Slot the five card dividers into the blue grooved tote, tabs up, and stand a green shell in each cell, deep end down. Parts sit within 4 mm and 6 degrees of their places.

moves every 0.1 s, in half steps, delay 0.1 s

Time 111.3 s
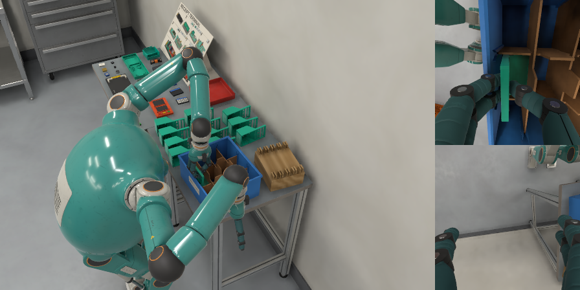C544 R513789459500600501466499594126t500425646i512574647m488574647e468748401 L483824544496600497588505546000t500507645i512494646m488495646e475738616

L504500502t500499500i500501500m500501500
L505500503t500501500i500498500m500498500
L505498503t500503500i500497500m500497500
L504492502t500504500i500496500m500496500
L500486500t500508500i500491500m500491500
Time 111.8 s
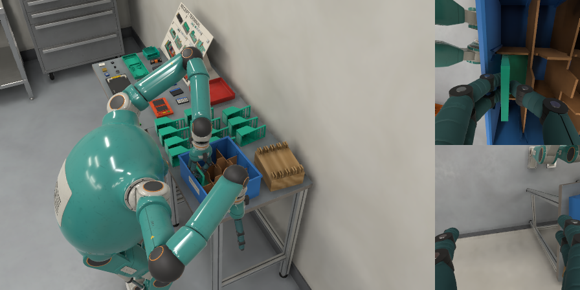C544 R513789459500600501466499594126t500425646i512574647m488574647e468748401 L484823545496600497588505546000t500509646i512492647m488493646e475738616

L496478498t500509500i500491500m500489500
L495472497m500491500
L490460497m500495500
L489450499e480472504
L498458517500492500500e474474516
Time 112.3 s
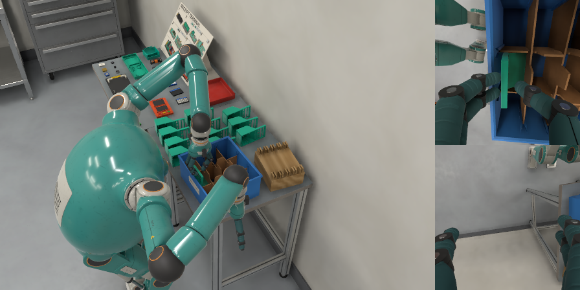C544 R513789459500600501466499594126t500425646i512574647m488574647e468748401 L483817544496600497588505547019t500519646i512483647m488482647e472735617

L513472540500482500500
L532488574502470501500
L545498601502460501500
L551502613503456499500e447514574
L553502614503456499500e444510566
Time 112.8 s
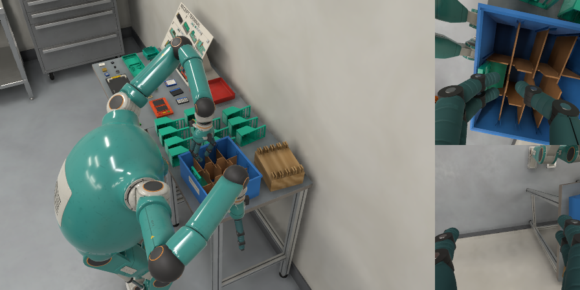C544 R513789459500600501466499594126t500425646i512574647m488574647e468748401 L488810559497600496577505564020t500519646i512482647m488482647e463733629

L553500612503456499500e450512555
L553500614503456499500e456518547
L553502614503456499500e462518539
L553502614503454499500e469516531
L554500615503454499500e478514522
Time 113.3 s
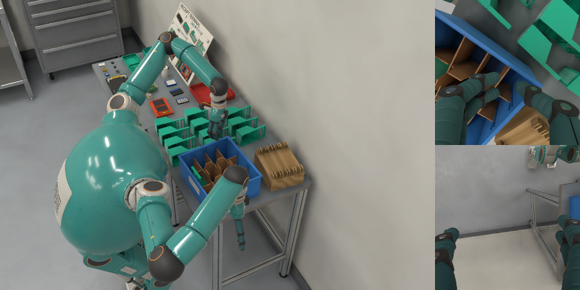C544 R513789459500600501466499594126t500425646i512574647m488574647e468748400 L503810590499600497544504590020t500519646i512482647m488482647e450738644

L553502614504456500500e487516516
L553506612504456500500e496518512
L553514614503456499500e505518507
L553536614502456501500
L555560613502456501500
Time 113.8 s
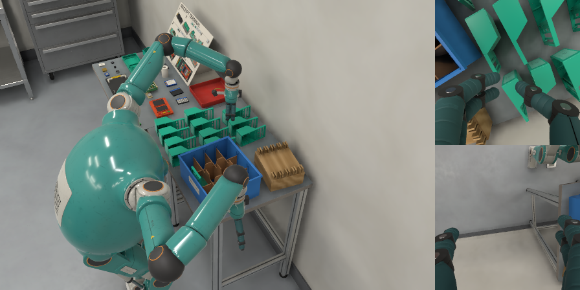C544 R513789459500600501466499594126t500425646i512574647m488574647e468748400 L518811622500600498503502600020t500519646i512482647m488482647e447742649

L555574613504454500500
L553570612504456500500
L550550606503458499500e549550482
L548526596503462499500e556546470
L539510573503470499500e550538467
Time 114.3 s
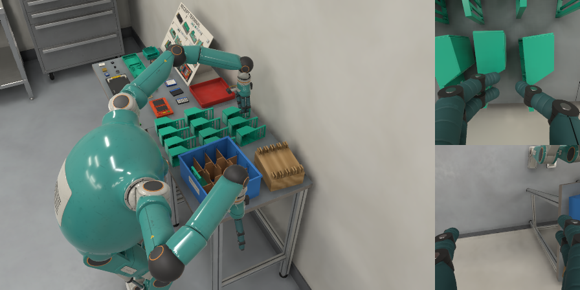C544 R513789459500600501466499594126t500425646i512574647m488574647e468748401 L532827652499600499463500593020t500519646i512482647m488482647e458756647

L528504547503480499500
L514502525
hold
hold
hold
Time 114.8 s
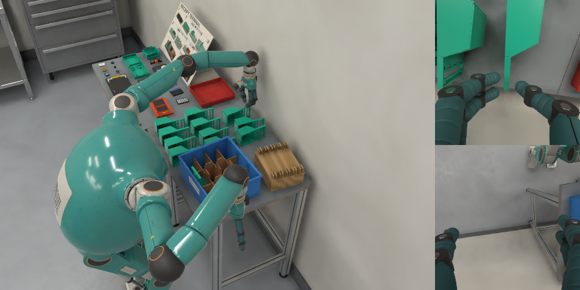C544 R513789459500600501466499594126t500425646i512574647m488574647e468748401 L538828665499600501448499586020t500519646i512482647m488482647e467763641

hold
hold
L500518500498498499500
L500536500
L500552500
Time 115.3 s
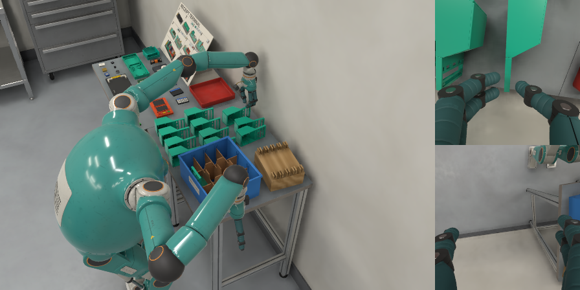C544 R513789459500600501466499594126t500425646i512574647m488574647e468748401 L538830664500600500448500585020t500519646i512482647m488482647e467763641

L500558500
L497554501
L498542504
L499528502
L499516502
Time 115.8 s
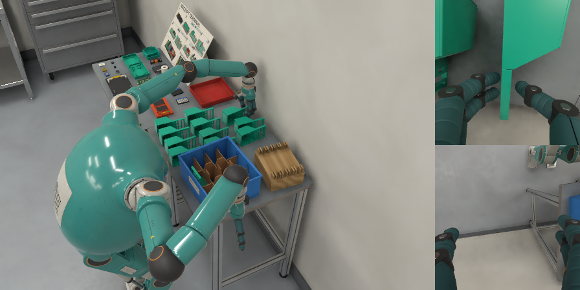C544 R513789459500600501466499594126t500425646i512574647m488574647e468748401 L537844665500600500448500585020t500519646i512482647m488482647e467771641

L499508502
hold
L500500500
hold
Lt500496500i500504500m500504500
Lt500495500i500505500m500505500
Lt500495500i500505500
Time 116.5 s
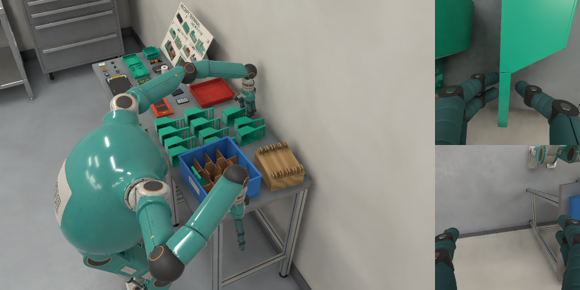C544 R513789459500600501466499594126t500425646i512574647m488574647e468748401 L537845665500600500448500585019t500519646i512483647m488482647e467772641

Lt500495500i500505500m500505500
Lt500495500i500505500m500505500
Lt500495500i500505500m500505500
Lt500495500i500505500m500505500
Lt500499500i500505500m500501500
